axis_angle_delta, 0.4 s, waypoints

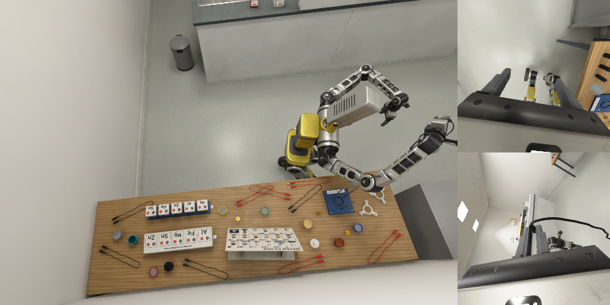R 432 -134 1506, 59 78 -21, 34 -48 -81, 11. L 429 181 1031, 0 0 -100, 0 -100 0, 90. Base. Camera -373 -848 2467, -11 40 -91, 99 16 -5

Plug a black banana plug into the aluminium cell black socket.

right position: -0.2 0.5 0.2; rotation: 0.19 -0.40 0.89 1.1; gripper: 0.0
left position: 0.0 0.0 0.0
base: 0.0 0.0 0.0
